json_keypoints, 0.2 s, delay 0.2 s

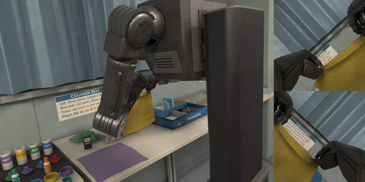R 498 -233 253, 56 4 -83, 82 6 57, 0, tips 14 38 103, 18 49 106, 3 45 104, -11 42 102, -23 43 92. L 506 -60 254, 56 -8 -83, -82 11 -56, 0, tips 14 -38 102, 17 -49 105, 3 -46 104, -10 -44 102, -24 -46 92. Base. Camera -352 564 473, 76 -63 -19, -65 -75 -10
{"right": {"points": [430.2, -238.1, 352.3, 489.6, -233.8, 247.7, 506.0, -232.6, 259.0], "thumb": [14.1, 37.7, 102.6], "index": [18.1, 48.6, 105.5], "middle": [3.0, 44.8, 104.1], "ring": [-10.7, 41.5, 102.2], "little": [-23.2, 42.9, 92.2]}, "left": {"points": [439.4, -49.9, 353.0, 497.9, -58.9, 248.1, 514.3, -61.1, 259.4], "thumb": [13.7, -38.4, 101.7], "index": [17.3, -49.3, 104.8], "middle": [3.0, -46.1, 104.2], "ring": [-10.1, -43.8, 101.9], "little": [-23.6, -45.5, 91.7]}, "base": [0.0, 0.0, 0.000]}

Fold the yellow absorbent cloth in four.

{"right": {"points": [430.0, -238.1, 352.4, 489.4, -233.9, 247.8, 505.9, -232.7, 259.1], "thumb": [15.0, 49.3, 97.6], "index": [17.3, 39.0, 102.0], "middle": [3.3, 42.1, 102.6], "ring": [-10.7, 41.9, 102.2], "little": [-23.0, 43.4, 92.2]}, "left": {"points": [439.2, -49.9, 353.1, 497.5, -58.8, 248.1, 514.4, -61.1, 259.6], "thumb": [14.1, -47.3, 97.5], "index": [17.2, -41.4, 102.0], "middle": [3.3, -44.6, 103.6], "ring": [-10.1, -43.7, 101.9], "little": [-23.5, -45.5, 91.8]}}
